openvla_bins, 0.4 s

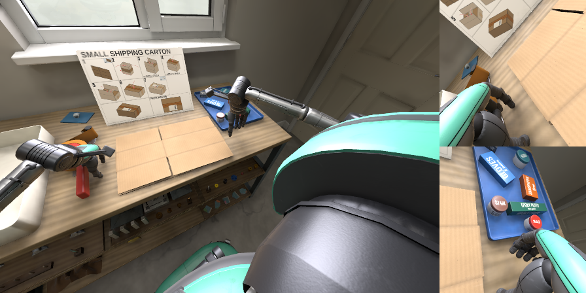R 54 -76 648, -9 80 59, 26 -55 79, 60, tips 15 9 124, 21 84 125, 4 85 125, -12 85 122, -27 84 110. L -428 78 523, -18 69 70, 33 72 -62, 29, tips 20 -18 125, 18 -84 126, 5 -40 64, -9 -37 59, -21 -37 55. Base. Head -39 42. Camera 497, 9 -66 -75

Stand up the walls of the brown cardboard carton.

108 129 123 128 123 125 160 128 128 128 128 128 128 128 128 128 128 128 128 128 128 128 128 128 128 128 128 128 76 128 128 128 132 126 127 128 128 128 128 128 128 128 128 128 128 128 128 128 128
